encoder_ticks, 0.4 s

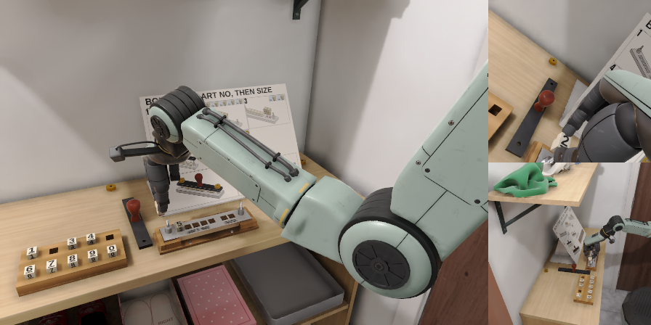R joints -51 13 97 -19 -76 30, 482 421 108, 2 2 -100, 94 35 2, 7, tips 19 37 148, 21 72 150, 9 54 76, -13 51 67. Torso joints 731. Camera -139 291 508, 89 -6 -45, -6 -100 3
1468,2190,3151,1836,1185,2387,7,19,37,148,21,72,150,9,54,76,-13,51,67,731

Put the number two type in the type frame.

1533,2135,3153,1865,1251,2342,0,20,49,145,23,59,146,9,54,77,-13,51,67,731
